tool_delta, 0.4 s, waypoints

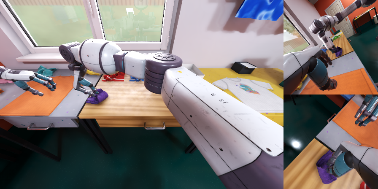R -308 404 462, 54 84 4, -84 55 -7, 0, tips 21 44 154, 30 64 155, 6 62 154. L -585 368 443, 32 94 9, -91 34 -26, 60, tips 21 -18 153, 29 -98 155, 5 -98 155. Base. Head 0 42. Camera 1220, 0 67 74, 100 0 0

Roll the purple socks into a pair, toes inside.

R498515508490496492500t501518494i499488495m500497498 L500500500500500500501t500500500i500500500m500500500 B500500500
